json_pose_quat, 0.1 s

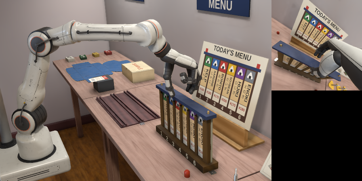R 640 -308 256, 2 1 -100, 100 -6 2, 56, tips 21 27 177, 34 105 178, 10 105 178, -14 57 91, -31 56 83. Base. Camera 27 -1364 732, 34 87 -36, 92 -39 -8
{"arm": {"position": [0.640, -0.308, 0.256], "rotation": [0.003, 0.727, 0.686, 0.008], "gripper": 0.056, "thumb": [0.021, 0.027, 0.177], "index": [0.034, 0.105, 0.178], "middle": [0.010, 0.105, 0.178], "ring": [-0.014, 0.057, 0.091], "little": [-0.031, 0.056, 0.083]}, "base": [0.000, 0.000, 0.000]}

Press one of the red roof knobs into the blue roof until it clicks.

{"arm": {"position": [0.640, -0.261, 0.267], "rotation": [0.003, 0.751, 0.661, 0.005], "gripper": 0.048, "thumb": [0.021, 0.032, 0.177], "index": [0.034, 0.100, 0.178], "middle": [0.009, 0.100, 0.178], "ring": [-0.014, 0.057, 0.094], "little": [-0.030, 0.056, 0.084]}}
